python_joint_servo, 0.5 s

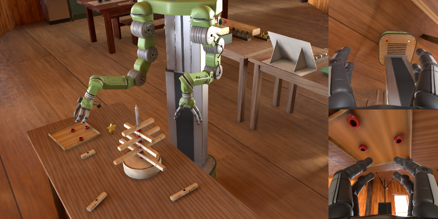R joints 18 -8 35 83 139 95 84, 549 -411 121, 41 -36 -84, 67 74 0, 41, tips 18 -28 147, 18 29 146, -18 29 147, -18 -28 146. L joints -8 -52 41 118 129 137 -133, 252 172 90, 0 0 -100, 0 -100 0, 126, tips 18 74 147, 18 -74 147, -18 -74 147, -18 74 147. Torso joints 736. Base. Camera 1846 910 1131, -76 -43 -48, -46 89 -6
right.servo_j([0.320, -0.136, 0.610, 1.443, 2.420, 1.653, 1.466])
right.gripper.move(0.041)
right.move_thumb(0.018, -0.028, 0.147)
right.move_index(0.018, 0.029, 0.146)
right.move_middle(-0.018, 0.029, 0.147)
right.move_ring(-0.018, -0.028, 0.146)
left.servo_j([-0.144, -0.909, 0.716, 2.061, 2.245, 2.383, -2.324])
left.gripper.move(0.126)
left.move_thumb(0.018, 0.074, 0.147)
left.move_index(0.018, -0.074, 0.147)
left.move_middle(-0.018, -0.074, 0.147)
left.move_ring(-0.018, 0.074, 0.147)
torso.move(0.736)
base.move(0.000, 0.000, 0.000)

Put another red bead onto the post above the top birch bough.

right.servo_j([0.488, -0.044, 0.452, 1.341, 2.559, 1.289, 1.555])
right.move_ring(-0.018, -0.029, 0.146)
